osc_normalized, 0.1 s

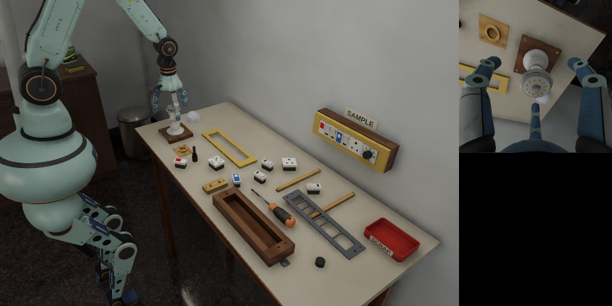R 397 -30 924, 1 1 -100, 17 98 1, 121, tips 0 -70 149, 58 33 150, -60 34 150. Base. Camera -70 -1150 1529, 45 69 -57, 83 -55 0

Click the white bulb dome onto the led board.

[0.000, 0.000, 0.000, 0.000, 0.000, 0.000, -1.00, 0.000, 0.000, 0.000, 0.031, 0.018, -0.013, -0.024, 0.017, -0.015, 0.000, 0.000, 0.000]
